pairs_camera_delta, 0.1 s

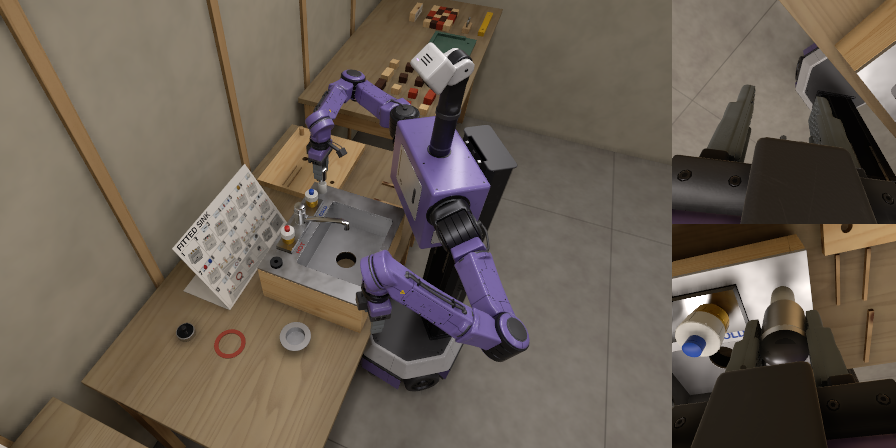R -53 -184 1557, -1 65 76, 40 -70 59, 39. L 94 238 1111, 0 65 76, -20 -74 64, 51. Base. Camera 1323, 0 -65 -76

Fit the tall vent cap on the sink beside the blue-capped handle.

R: position x=+3 y=+8 z=+2 rotation rx=-0.3 ry=+0.0 rz=-0.1 grip=-10 | L: position x=+0 y=-1 z=+0 | base forward=+0 left=+0 turn_left=+0.0
